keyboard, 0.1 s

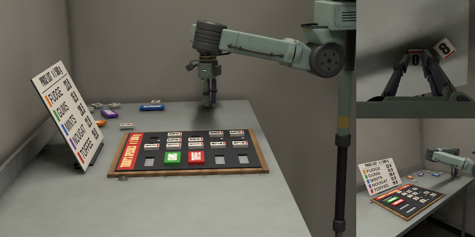R 98 458 2175, 0 100 0, 37 0 93, 32. Base. Camera 485, -1 23 97, 100 4 0

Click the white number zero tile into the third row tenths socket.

> r8 x9
